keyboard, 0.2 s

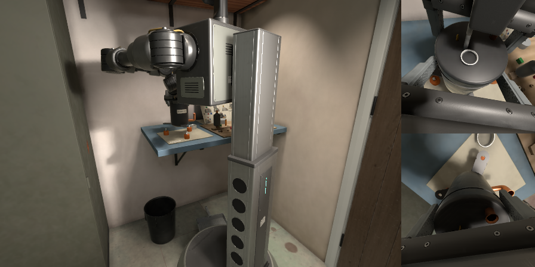R -141 152 1211, 0 100 -2, 100 0 -2, 110. L -142 149 1156, 2 62 79, 100 0 -2, 110. Base. Camera 356, -1 28 96, 100 3 0

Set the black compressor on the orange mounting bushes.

R> d2 s11 q1 x10 L> d3 s12 q1 x10
